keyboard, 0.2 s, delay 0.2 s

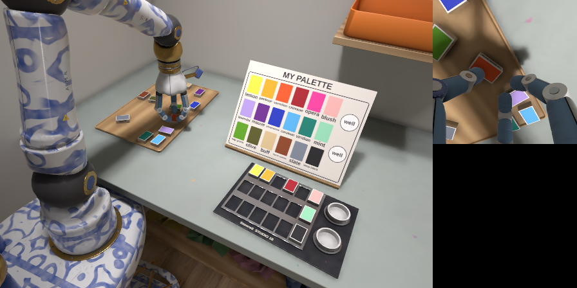R -110 493 717, 1 100 0, 8 0 -100, 30, tips 0 -37 148, 13 8 146, -14 8 147. Base. Camera 540, 2 64 77, 100 -4 0

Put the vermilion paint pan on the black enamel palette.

-
